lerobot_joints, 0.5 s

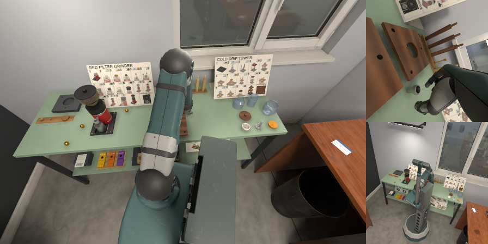R joints 90 50 111 -24 -35, 57 -567 70, -35 -18 -92, 47 -88 0, 27, tips 15 18 124, 15 76 125, 7 44 75. Torso joints 719. Base. Head -77 54. Camera -44 102 861, 13 -57 -81, -98 -22 0
{"j1.pos": 89.6, "j2.pos": 50.3, "j3.pos": 110.8, "j4.pos": -23.9, "j5.pos": -35.4, "grip.pos": 28, "thumb_x.pos": 15.3, "thumb_y.pos": 17.8, "thumb_z.pos": 124.3, "index_x.pos": 15.2, "index_y.pos": 75.5, "index_z.pos": 125.4, "middle_x.pos": 6.5, "middle_y.pos": 43.8, "middle_z.pos": 74.6, "t1.pos": 719.2, "forward.pos": 0.0, "left.pos": 0.0, "turn_left.pos": 0.0, "pan.pos": -77.2, "tilt.pos": 54.3}

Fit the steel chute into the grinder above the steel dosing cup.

{"j1.pos": 88.7, "j2.pos": 54.7, "j3.pos": 107.9, "j4.pos": -25.3, "j5.pos": -35.4, "grip.pos": 19, "thumb_x.pos": 15.4, "thumb_y.pos": 24.3, "thumb_z.pos": 123.6, "index_x.pos": 15.3, "index_y.pos": 69.7, "index_z.pos": 124.6, "middle_x.pos": 6.5, "middle_y.pos": 43.8, "middle_z.pos": 73.1, "t1.pos": 719.3, "forward.pos": -0.1, "left.pos": 0.0, "turn_left.pos": 0.0, "pan.pos": -77.2, "tilt.pos": 54.3}
